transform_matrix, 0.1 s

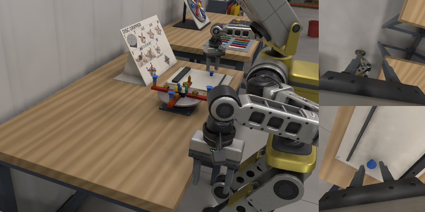R 361 -511 53, 0 0 -100, 70 71 0, 42. L 107 548 162, 0 -1 -100, 100 1 0, 61. Base. Camera 12 1158 662, 32 -83 -45, -92 -38 5
right matrix: -0.714 0.700 -0.001 0.361 0.700 0.714 -0.002 -0.511 -0.001 -0.003 -1.000 0.053; gripper: 0.042
left matrix: -0.009 1.000 -0.003 0.107 1.000 0.009 -0.006 0.548 -0.006 -0.003 -1.000 0.162; gripper: 0.061
base: 0.000 0.000 0.000

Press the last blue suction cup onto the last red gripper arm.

right matrix: -0.713 0.701 0.000 0.361 0.701 0.713 -0.002 -0.511 -0.002 -0.002 -1.000 0.036
